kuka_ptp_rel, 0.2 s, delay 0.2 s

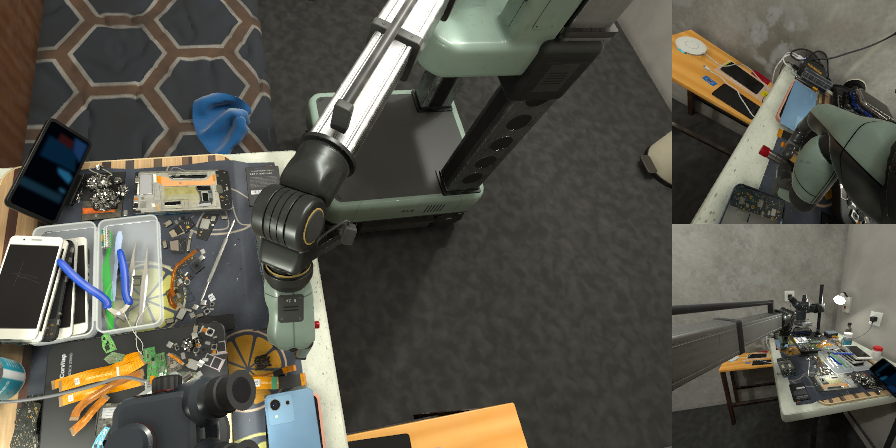R joints -54 88 153 191 19 -62 -37, 480 694 34, -1 -9 -100, 8 99 -9, 0, tips 18 35 106, 19 57 107, 6 44 67, -10 41 59. Torso joints 516. Camera 540 828 725, -20 -40 -90, -97 17 14

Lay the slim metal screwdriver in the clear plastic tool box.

PTP_REL {A1 1.99, A2 -0.11, A3 -3.3, A4 -3.7, A5 -5.80, A6 3.28, A7 10.82}
GRIP(0.3)
